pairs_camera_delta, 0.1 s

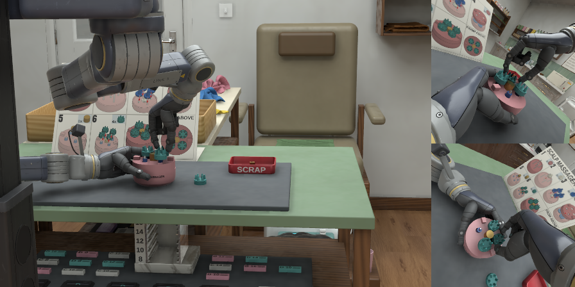R -130 4 1763, -1 98 21, -64 -16 75, 19, tips 15 23 124, 15 70 125, 6 44 70, -10 41 62, -22 40 55. L -151 57 1754, 95 28 -17, -27 40 -88, 96, tips 16 8 123, 23 -107 124, 5 -103 126, -12 -102 123, -28 -97 106. Base. Camera 485, -1 -98 -22

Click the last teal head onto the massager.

R: position x=+1 y=-13 z=-3 grip=+1 thumb thumb_x=+0 thumb_y=+0 thumb_z=+0 index index_x=+0 index_y=+0 index_z=+0 middle middle_x=+0 middle_y=+0 middle_z=+3 ring ring_x=+0 ring_y=-1 ring_z=+3 little little_x=+1 little_y=-1 little_z=+3 | L: position x=+0 y=+5 z=+1 rotation rx=-0.9 ry=-0.1 rz=+0.5 grip=-13 thumb thumb_x=-2 thumb_y=-9 thumb_z=+1 index index_x=-5 index_y=+8 index_z=+3 middle middle_x=+0 middle_y=+13 middle_z=+1 ring ring_x=+1 ring_y=+4 ring_z=+0 little little_x=+0 little_y=-1 little_z=-1 | base forward=+0 left=+0 turn_left=+0.0
